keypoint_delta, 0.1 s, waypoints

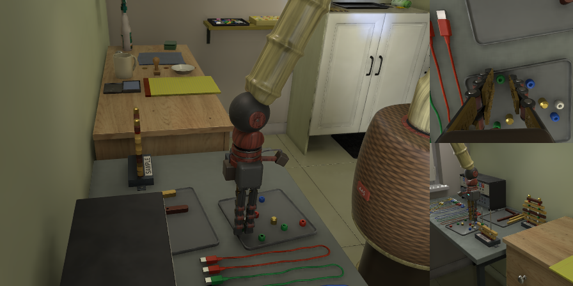R 79 572 702, 0 100 0, -20 0 98, 26. Base. Camera 1384, 1 46 89, 100 -3 0

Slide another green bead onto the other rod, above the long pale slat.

R500500500495500525505500475 B500500500
